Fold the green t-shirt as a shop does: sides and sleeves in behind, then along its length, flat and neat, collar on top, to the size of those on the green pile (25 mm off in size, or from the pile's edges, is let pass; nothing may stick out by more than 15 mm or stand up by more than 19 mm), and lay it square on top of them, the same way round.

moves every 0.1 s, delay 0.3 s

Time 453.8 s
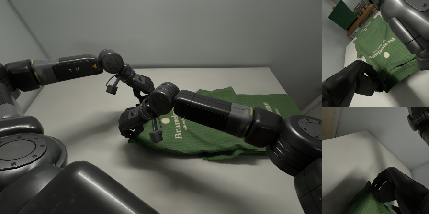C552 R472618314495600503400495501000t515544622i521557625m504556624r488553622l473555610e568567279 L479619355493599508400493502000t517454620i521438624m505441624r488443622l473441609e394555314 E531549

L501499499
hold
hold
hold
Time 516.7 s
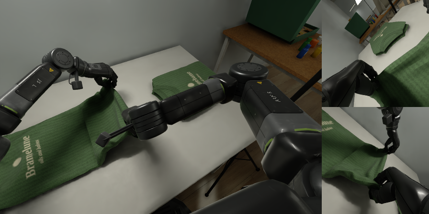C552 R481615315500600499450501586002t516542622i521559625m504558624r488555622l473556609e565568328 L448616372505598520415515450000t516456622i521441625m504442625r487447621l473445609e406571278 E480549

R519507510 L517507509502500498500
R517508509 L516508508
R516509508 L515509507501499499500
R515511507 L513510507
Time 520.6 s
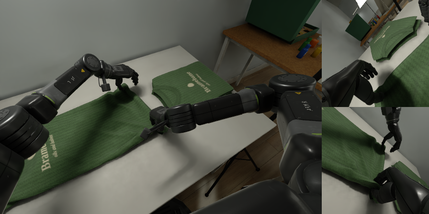C552 R499630326500600500450501586002t516542622i521559625m504558624r488555622l473556609e589570320 L464621381509597523415519451048t515487624i521424625m504424625r487423622l472421609e421569286 E480549

L485479486498500502500
L481480483498500502500
L478479481498500502500
L475479478498501502500
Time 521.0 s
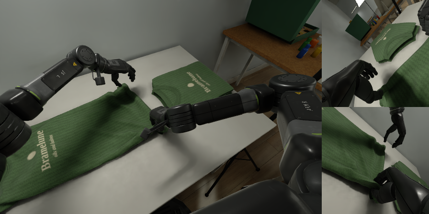C552 R499630326500600499450501586002t516542622i521559625m504558624r488555622l473556609e589570319 L460613378506598521415515450044t515483624i521424625m504424625r487423622l472421609e413564284 E480549

L473479475498501502500
L473481475498500502500
L482487483
hold
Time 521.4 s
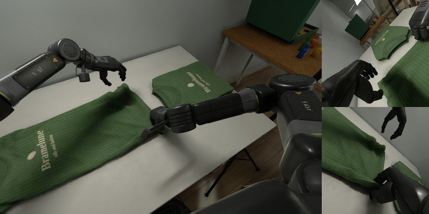C552 R500630326500600499450501586002t516542622i521559625m504558624r488555622l473556609e589570319 L450605369503598518414512451044t515483624i521424625m504424625r487423622l472421609e401559278 E480549

hold
hold
hold
hold
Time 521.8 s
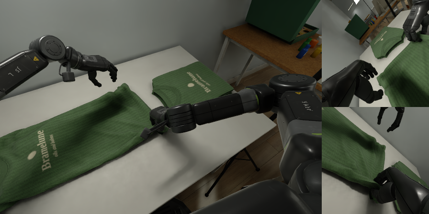C552 R500630327501600500450501586002t516542622i521559625m504558624r488555622l473556609e590570320 L446603365502598517414510450044t515483624i521424625m504424625r487423622l472421609e396557275 E480549

R499499499
R497499498 B500498500
R494499498 L499499499 B499495499
R491499498 B498492498
R489499498500499500500 B498490498
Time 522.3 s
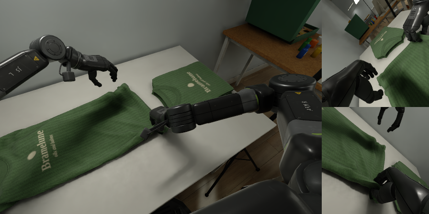C552 R499630326501600500450501586002t516542622i521559625m504558624r488555622l473556609e589570320 L446602365502598517414510450044t515483624i521424625m504424625r487423622l472421609e397557275 E480549

R487499497 B498488498
R485500497 B497487498
R483500497 B497486498
R482499496500499500500 B497486498
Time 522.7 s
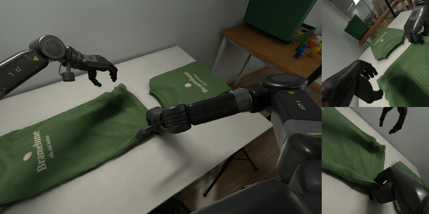C552 R495630326501600499449501586002t516542622i521559625m504558624r488555622l473556609e584572322 L446602365502598517414510450044t515483624i521424625m504424625r487423622l472421609e397557275 E480549

R482499496e480501507 B497486497
R482499496 B497486497
R483499496 B498486498
R485499497 B498487498
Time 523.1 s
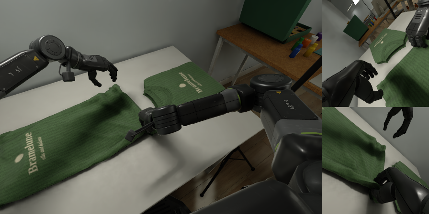C552 R488630325501600499448501585002t516542622i521559625m504558624r488555622l473556609e577573324 L446603365502599517414510450044t515483624i521424625m504424625r487423622l472421609e396557275 E480549

R487499497500499500500 B498488498
R488499497 B498490498
R491499497 B498493499
R493499498 B499496499
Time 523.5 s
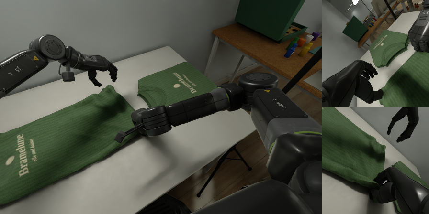C552 R481630323501600499448501585002t516542622i521559625m504558624r488555622l473556609e570574325 L446602365502599517414510450044t515483624i521424625m504424625r487423622l472421609e396557275 E480549

hold
hold
hold
hold
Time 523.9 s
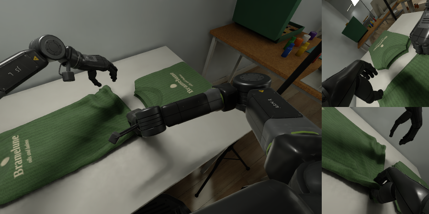C552 R478630323501600499447501585002t516542622i521559625m504558624r488555622l473556609e567575326 L446602365502598517414510450044t515483624i521424625m504424625r487423622l472421609e396557275 E480549

hold
E504500
E522500
E553500
E587500
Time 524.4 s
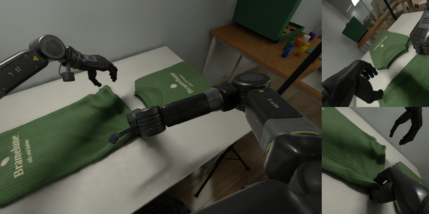C552 R479630323501600499448501585002t516542622i521559625m504558624r488555622l473556609e567575326 L446602365502598517414510450044t515483624i521424625m504424625r487423622l472421609e397557275 E480549

E614500
E627500
E625500
E607500
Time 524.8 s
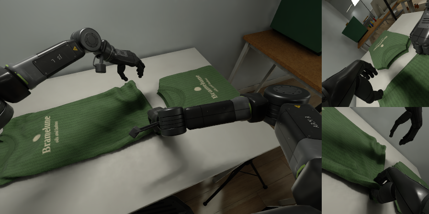C552 R508630325501600499476501597002t516542622i521559625m504558624r488555622l473556609e593575301 L490602375507598516403510479044t515483624i521424625m504424625r487423622l472421609e415557304 E497549

E574500
hold
hold
hold
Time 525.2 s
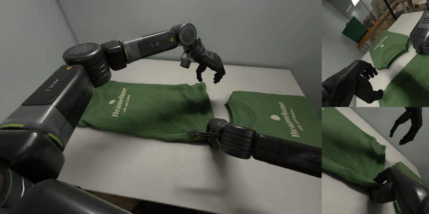C552 R552630311500600499523501597002t516542622i521559625m504558624r488555622l473556609e616575250 L559602364513598511404510526044t515483624i521424625m504424625r487423622l472421609e460557335 E525549

hold
hold
hold
hold
hold
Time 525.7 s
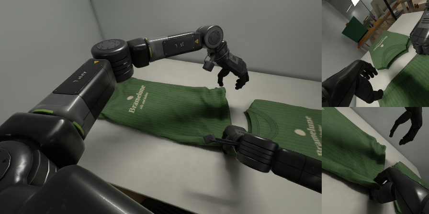C552 R557630308500600499529501596002t516542622i521559625m504558624r488555622l473556609e617575243 L567603360514598510406510532044t515483624i521424625m504424625r487423622l472421609e466557337 E529549

L499497499500500498500
L498495499499500495500
L497493500497500492500e488503501
L496490501496499489500e482503501
L494485501496498485500e478504502
L491481503496497482500e473506502
L487477506495495480500e466506500
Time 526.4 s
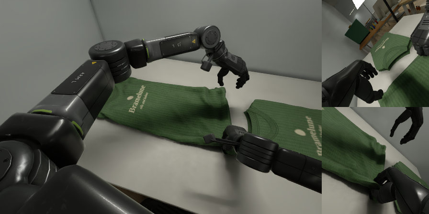C552 R556630308500600499529501596002t516542622i521559625m504558624r488555622l473556609e617575243 L566601360522597508407518531044t515483624i521424625m504424625r487423622l472421609e462558338 E529549

L483473510495492478500e462507499
L478469514495489477500e458506496
L471468519495486477500e455506494
L463467524496482478500e452505491
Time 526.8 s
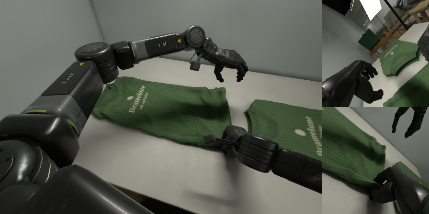C552 R557630308500600499529501596002t516542622i521559625m504558624r488555622l473556609e617575243 L563593362545589504413543524044t515483624i521424625m504424625r487423622l472421609e448560338 E529549

L456471528496478480500e450504487
L448474531495475483500e449501483
L439481532493472487500e448499479
L433489530492471492500
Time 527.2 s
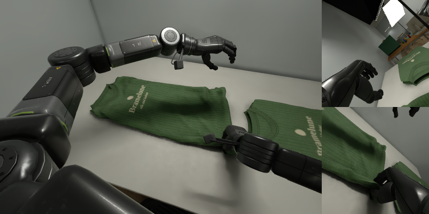C552 R557630308500600499529501596002t516542622i521559625m504558624r488555622l473556609e618575243 L552579371569571512428569503044t515483624i521424625m504424625r487423622l472421609e429561334 E529549

L428498526491470497500e451493473
L423507521490470502500e451489469
L420516513488472507500e455486467
L420521505486474510500e460483466
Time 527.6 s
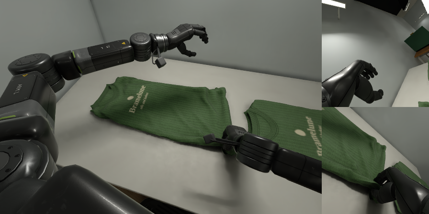C552 R557630308500600499529501596002t516542622i521559625m504558624r488555622l473556609e618575243 L531573383572562531443579475044t515483624i521424625m504424625r487423622l472421609e413561328 E529549

L421525495484477513500e462482463
L424527485483480514500
L428528477482482515500
L434527470481485514500
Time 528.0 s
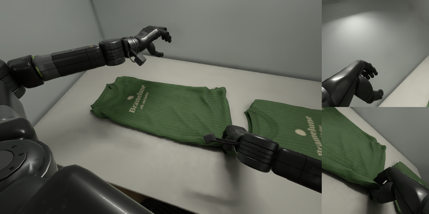C552 R557630308500600499529501596002t516542622i521559625m504558624r488555622l473556609e618575243 L493580390548575546456565439044t515483624i521424625m504424625r487423622l472421609e391553310 E529549

L442524465481488513500
L450521462481490512500
L457518461482492511500
L465515463484495509500
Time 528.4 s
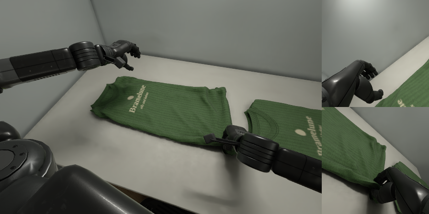C552 R557630308500600499529501596002t516542622i521559625m504558624r488555622l473556609e618575243 L463592380522592533463539416044t515483624i521424625m504424625r487423622l472421609e380546295 E529549

L472511467486496507500
L479508472489497506500
L485505477491498505500
L491503484494499503500e497498490
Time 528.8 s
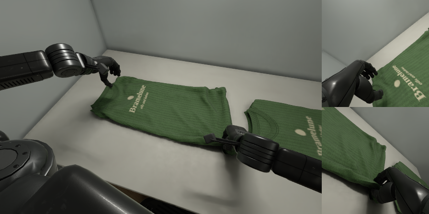C552 R557630308500600499529501596002t516542622i521559625m504558624r488555622l473556609e618575243 L446600364506599511468513406044t515483624i521424625m504424625r487423622l472421609e376540284 E529549

L496501492
L500500497499500500500
L501499500
hold
